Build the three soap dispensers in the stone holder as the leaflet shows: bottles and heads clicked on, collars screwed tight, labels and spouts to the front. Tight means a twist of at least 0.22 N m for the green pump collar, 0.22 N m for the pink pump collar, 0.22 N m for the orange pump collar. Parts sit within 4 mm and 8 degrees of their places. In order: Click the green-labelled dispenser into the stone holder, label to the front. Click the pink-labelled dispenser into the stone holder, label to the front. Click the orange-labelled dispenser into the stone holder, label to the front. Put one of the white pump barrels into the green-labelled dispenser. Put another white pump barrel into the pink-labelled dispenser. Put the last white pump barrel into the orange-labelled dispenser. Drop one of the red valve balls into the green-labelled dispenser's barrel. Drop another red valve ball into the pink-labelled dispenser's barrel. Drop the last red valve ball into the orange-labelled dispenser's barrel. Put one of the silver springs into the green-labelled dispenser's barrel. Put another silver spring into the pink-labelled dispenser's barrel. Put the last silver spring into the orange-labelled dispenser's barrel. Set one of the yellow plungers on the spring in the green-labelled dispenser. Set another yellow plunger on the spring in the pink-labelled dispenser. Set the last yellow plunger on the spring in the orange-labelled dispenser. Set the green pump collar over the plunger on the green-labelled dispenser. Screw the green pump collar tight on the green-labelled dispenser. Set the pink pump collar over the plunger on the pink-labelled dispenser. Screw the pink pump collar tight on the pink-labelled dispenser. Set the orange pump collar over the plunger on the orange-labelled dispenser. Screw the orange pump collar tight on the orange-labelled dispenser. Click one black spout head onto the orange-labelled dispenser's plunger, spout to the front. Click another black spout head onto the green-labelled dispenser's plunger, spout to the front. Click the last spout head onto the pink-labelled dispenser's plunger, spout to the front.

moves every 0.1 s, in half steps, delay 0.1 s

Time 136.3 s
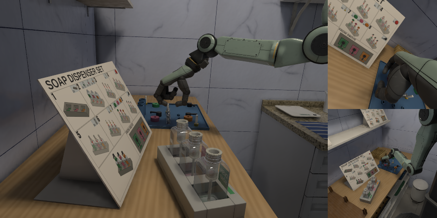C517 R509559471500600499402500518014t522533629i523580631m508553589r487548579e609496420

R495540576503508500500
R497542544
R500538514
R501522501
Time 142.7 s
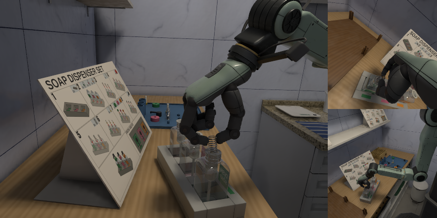C517 R524545359506600498400505494005t523537629i525570631m508553582r487549573e624497410

R503512500
R500508500
R500504500
hold
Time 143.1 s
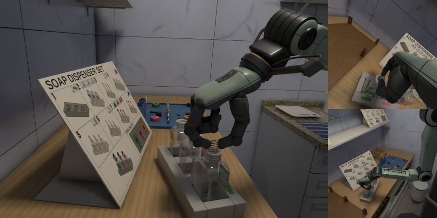C517 R525547359496600497400496494005t523537629i525570631m508553582r487549573e629497413

hold
Ri500498499
R500502500t500501500i500499500
Rt500499500i500501500
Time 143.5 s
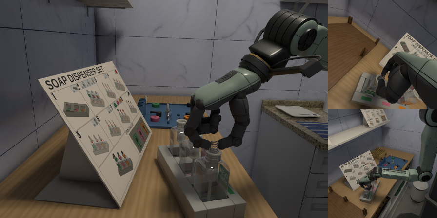C517 R525548359496600497400496494005t523537629i525570631m508553582r487549573e629497413

R500502500
R500502500t500499500i500501500
R500504500t500499500i500501500
Rt500496500i500503500
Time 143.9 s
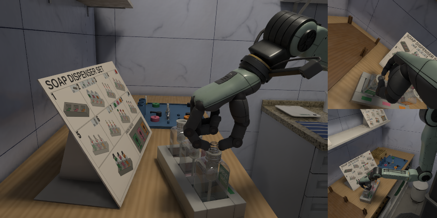C517 R525548359496600497400496494006t522536629i525571631m508553582r487549573e629497413

Rt500495500i499507500m500500502r500500502
Rt500498500m500500505r500499504
Rt500501500m500500505r500499505
R500494500m500500504
